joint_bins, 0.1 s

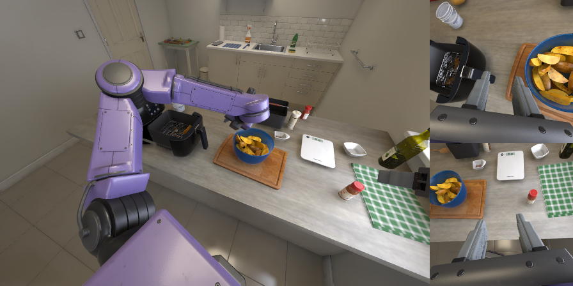R joints 106 63 108 125 58 99 12, 481 -168 370, 60 24 -76, 37 -93 0, 50. L joints 135 43 50 111 43 111 34, 542 298 265, 38 56 -74, 32 -83 -46, 39. Torso joints 827. Base. Head 38 46. Camera 113 49 645, 54 43 -72, 62 -78 0

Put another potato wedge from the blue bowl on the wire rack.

128 129 128 128 128 128 128 135 127 127 127 127 130 123 117 106 128 128 128 128 128 128
